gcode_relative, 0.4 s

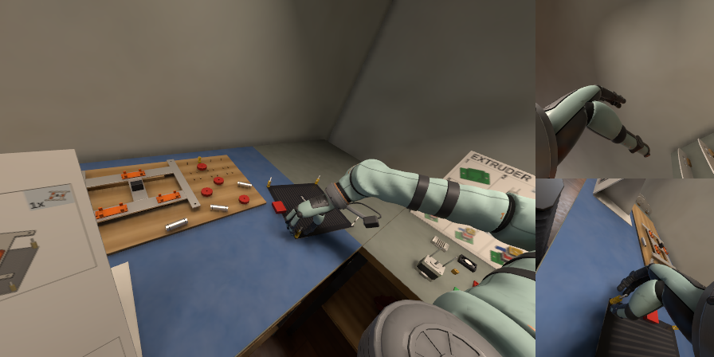R 369 -382 30, -1 0 -100, 60 80 0, 23, tips 12 21 105, 20 57 105, 5 57 105. L 556 429 355, 69 13 -71, -70 -12 -70, 79, tips 12 7 104, 18 -85 106, 3 -85 105. Base. Head -42 20. Camera 250 -62 377, 54 -63 -56, -63 -74 23

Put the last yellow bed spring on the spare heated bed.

T1 G91 G1 X3.0 Y0.2 Z22.5 A0.0 B0.0 C-0.7 S23.3
T2 G91 G1 X0.0 Y0.0 Z0.0 A0.0 B0.0 C0.0 S79.4
